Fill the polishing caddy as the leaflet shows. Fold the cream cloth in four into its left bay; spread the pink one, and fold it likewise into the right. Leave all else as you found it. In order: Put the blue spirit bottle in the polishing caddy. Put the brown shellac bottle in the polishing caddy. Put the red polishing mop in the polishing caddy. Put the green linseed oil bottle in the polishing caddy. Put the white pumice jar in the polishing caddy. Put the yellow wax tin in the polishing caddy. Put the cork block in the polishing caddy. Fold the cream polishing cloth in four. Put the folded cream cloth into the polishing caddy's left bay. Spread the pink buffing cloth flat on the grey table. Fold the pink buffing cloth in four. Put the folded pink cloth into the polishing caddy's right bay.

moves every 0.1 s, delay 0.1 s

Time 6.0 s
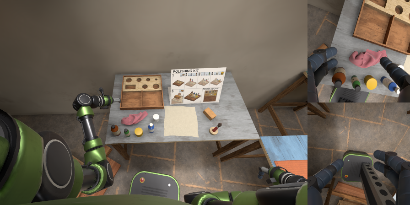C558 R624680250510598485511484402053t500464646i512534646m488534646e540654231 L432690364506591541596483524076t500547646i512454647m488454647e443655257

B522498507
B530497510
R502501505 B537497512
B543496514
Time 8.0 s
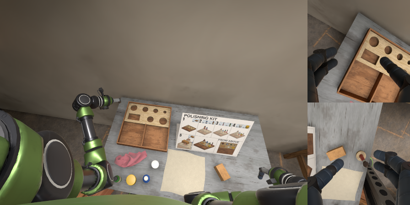C559 R623680249510598485511484402053t500464646i512534646m488534646e540654230 L432690363506591541596483524076t500547646i512454647m488454647e443654255

hold
hold
hold
hold
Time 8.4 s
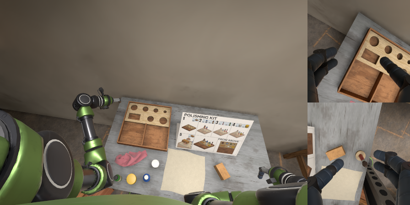C558 R624680250510598485511484402053t500464646i512534646m488534646e540654232 L432690364506591542596483523076t500547646i512454647m488454647e444655258

hold
hold
hold
L510501491499501500500t500496500i500504500m500504500
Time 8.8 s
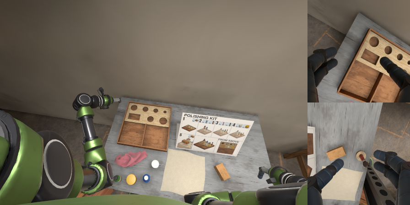C558 R624680250510598485511484402053t500464646i512534646m488534646e540654231 L432690364506591541596483524076t500547646i512454647m488454647e443655257

L523504483498502501500i500505500m500505500
L539508473496503501500t500496500i500505500m500505500
L549511466495503502500t500497500
L556512460494504502500t500487498i500510499m500510499
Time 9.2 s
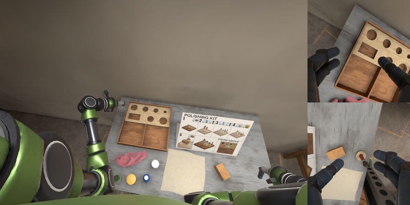C558 R624680250510598485511484402053t500464646i512534646m488534646e540654231 L441692358506592538596484522068t500544646i512459647m488459647e446655252

L558513457494504502500t500496500i500503500m500503500
L557513455493504501500t500501500i500499500m500499500
L555514453493504501500
L551514449493505501500t500503500
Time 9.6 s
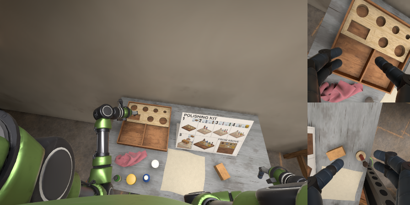C558 R624680250510598485511484402053t500464646i512534646m488534646e540654232 L461697343505595530598489519060t500539645i512462646m488462646e447654238

L547514445493505501500i500499500m500499500
L541515441493505501500
L536515438493505501500
L529515434493505501500
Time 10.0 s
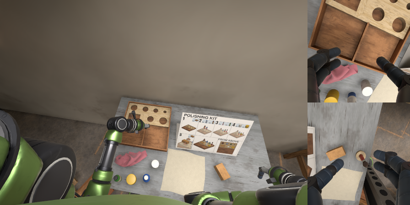C558 R624680250510598485511484402053t500464646i512534646m488534646e540654232 L478703323504597522599493514064t500541645i512460646m488460646e441651226

L523515431493505501500
L516515430492504501500
L511514429492504501500
L506514428493504502500
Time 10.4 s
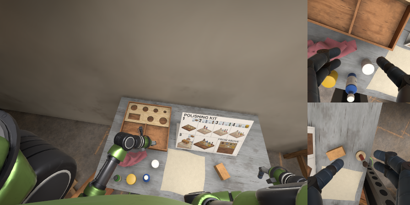C558 R624680250510598485511484402053t500464646i512534646m488534646e540654232 L486708299503599513600496509064t500541645i512460646m488460646e428646215

L503514428493505502500
L501513430493504501500
L501512435494504501500
L501510447495503500500
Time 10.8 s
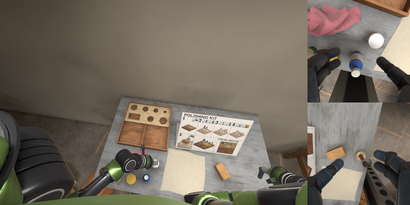C558 R624680250510598485511484402053t500464646i512534646m488534646e540654232 L487713274501600505600499504064t500541645i512460646m488460646e408639216

L501508460496503500500
L501505476
L501502488
hold
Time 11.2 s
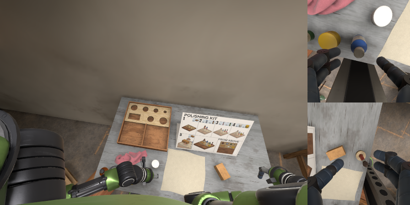C558 R624680250510598485511484402053t500464646i512534646m488534646e540654232 L488716261500600501600500501064t500541645i512460646m488460646e393636230

hold
hold
L499513499
L500528500499500501500
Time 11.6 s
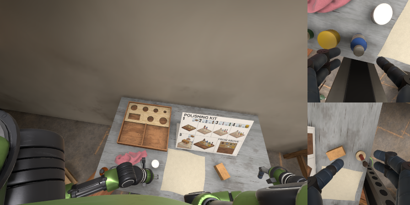C558 R624680250510598485511484402053t500464646i512534646m488534646e540654232 L488716260501600501600499501064t500541645i512460646m488460646e392635232

L500541500
L501546501
L500542500
L500533500
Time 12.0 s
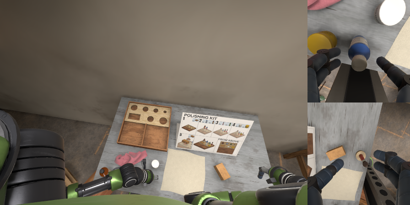C558 R624680250510598485511484402053t500464646i512534646m488534646e540654232 L488730260499600500600501501064t500541645i512460646m488460646e396638232

L500519500
L500508500
hold
Lt500496500i500504500m500504500
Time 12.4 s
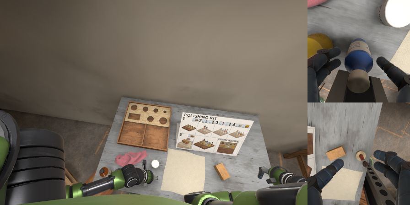C558 R624680250510598485511484402053t500464646i512534646m488534646e540654232 L488737260500600500600500501064t500541645i512460646m488460646e399640233

Lt500488500i500512500m500512500
Lt500488500i500512500m500512500
Lt500488500i500512500m500512500
Lt500498500i500502500m500502500
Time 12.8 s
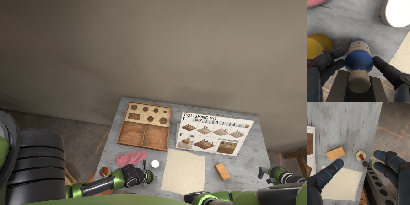C558 R624680250510598485511484402053t500464646i512534646m488534646e540654232 L488737260500600500600500501044t500531646i512470647m488470647e399640233

Lt500494498i500504499m500504499
Lt500489496i500507498m500506498
Lt500485495i500510497m500509497
Lt500488497i500511498m500509498
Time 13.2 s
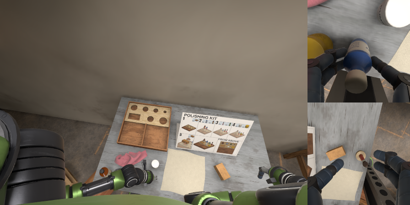C558 R624680250510598485511484402053t500464646i512534646m488534646e540654232 L488737260500600500600500501037t500527644i512472646m488474646e399640233

Lt500487497i500513497m500510498
hold
hold
hold
L500488500
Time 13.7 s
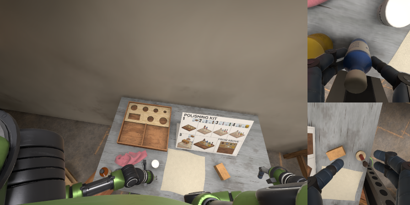C558 R624680250510598485511484402053t500464646i512534646m488534646e540654232 L488737260500600500600500501036t500526645i512473646m488474646e399640233

L500476500
L500464503
L500459508500499500500
L499462520500497500500
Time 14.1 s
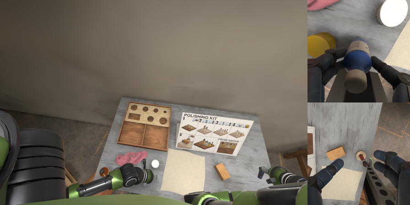C558 R624680250510598485511484402053t500464646i512534646m488534646e540654232 L488728261500600500600500501036t500526645i512473646m488474646e397639232

L499468533500494500500
L498480548500492500500
L498489559500490500500
L497496567500490500500
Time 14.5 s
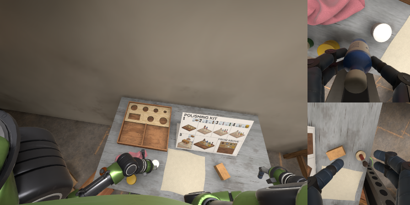C558 R624680250511598485511484402053t500464646i512534646m488534646e540654232 L487718274500600499600500509036t500526645i512473646m488474646e405639219

L497498571500489500500
L496499572500489501500
L495499572501488501500
L495499571501488501500
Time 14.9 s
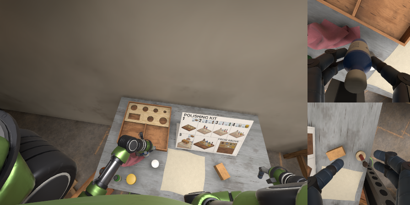C558 R624680250510598485511484402053t500464646i512534646m488534646e540654232 L486718298500600499598500522036t500526645i512473646m488474646e427647218

L495498571501488500500
L496498571501489500500
L496498570501489500500
L497498570501489500500
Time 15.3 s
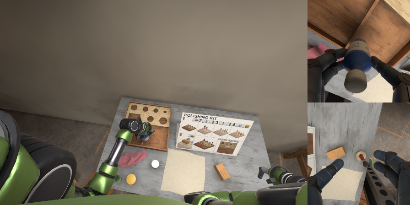C558 R624680250510598485511484402053t500464646i512534646m488534646e540654232 L485718323500600499594500535036t500526645i512473646m488474646e440653233

L497498570500488500500
L496498571500488500500
L496498571501488501500
L496497570501489501500
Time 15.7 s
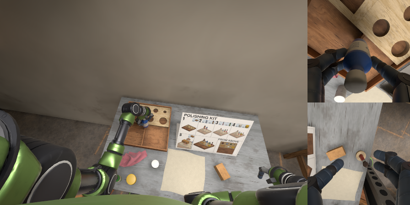C558 R624680250510598485511484402053t500464646i512534646m488534646e540654231 L484718348501600499587500548036t500526645i512473646m488474646e447655254

L496497569501489500500
L496498567501489500500
L497501562501490500500
L497508548501492500500
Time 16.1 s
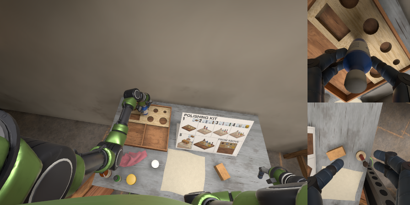C558 R624680250510598485511484402053t500464646i512534646m488534646e540654231 L482718376500600499579500561036t500526645i512473646m488474646e452649281

L498516533501494500500
L499522517
L499522507
L499515501
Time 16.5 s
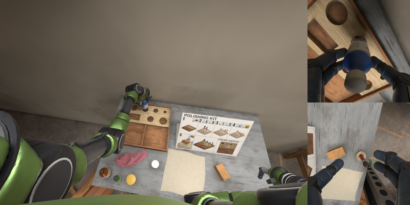C558 R624680250510598485511484402053t500464646i512534646m488534646e540654231 L482724384500600499576500565036t500526645i512473646m488474646e453645290

L499507499
hold
hold
hold
L501500499500500501500
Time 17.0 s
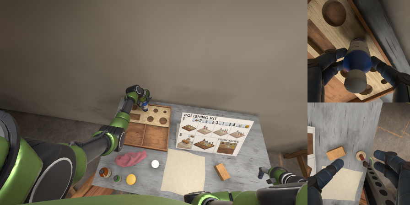C558 R624680250510598485511484402053t500464646i512534646m488534646e540654231 L482727385500600500576500565036t500526645i512473646m488474646e453645292

L502501498500500502500
L502503498500500503500
L501505498
L500506499
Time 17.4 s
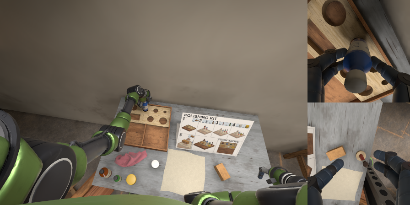C558 R624680250510598485511484402053t500464646i512534646m488534646e540654231 L482728384498600500576502565036t500526645i512473646m488474646e454644293

L500506499
L499506499
L499505499
L499505499
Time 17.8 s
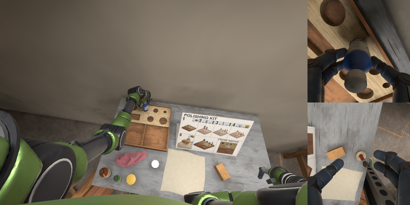C558 R624680250510598485511484402053t500464646i512534646m488534646e540654231 L482730384497600499576502565036t500526645i512473646m488474646e454644294

L500505499
L500505499
L500506499
L500506499
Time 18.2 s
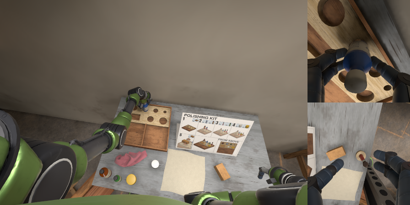C558 R624680250510598485511484402053t500464646i512534646m488534646e540654231 L482733384497600499576502565036t500526645i512473646m488474646e455643295

L499506499
L499505499
hold
L500498499
